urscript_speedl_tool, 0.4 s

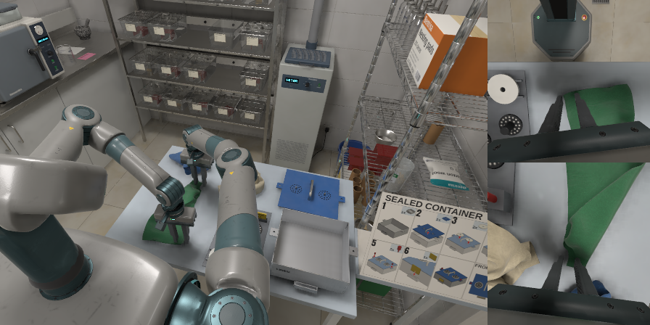R -177 891 839, 0 100 0, -97 0 26, 28. L -213 892 556, 0 100 0, -99 0 12, 30. Base. Camera 912, 1 68 74, 100 -2 0

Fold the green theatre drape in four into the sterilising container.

speedl(in_tool([0.001, 0.000, 0.011, 0.00, 0.00, 0.00]), a=5) # right
rq_move(199) # right
speedl(in_tool([0.000, 0.001, 0.011, 0.00, 0.00, 0.00]), a=5) # left
rq_move(194) # left
set_base([0.000, 0.000, 0.000])
